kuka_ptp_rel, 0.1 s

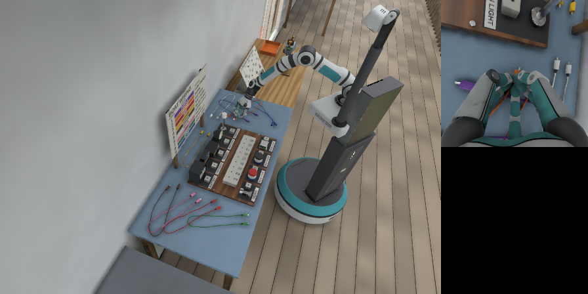R joints -41 59 83 60 34 -4, 490 539 837, -10 56 -82, 99 -4 -15, 7, tips 0 -12 145, 10 -3 145, 6 9 145, -6 11 146, -12 -6 146. Torso joints 725. Base. Camera -714 1430 2196, 55 -35 -76, -49 -87 4

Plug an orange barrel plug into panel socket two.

PTP_REL {A1 -0.93, A2 0.55, A3 -3.26, A4 -9.45, A5 2.46, A6 4.68}
GRIP(0.0)
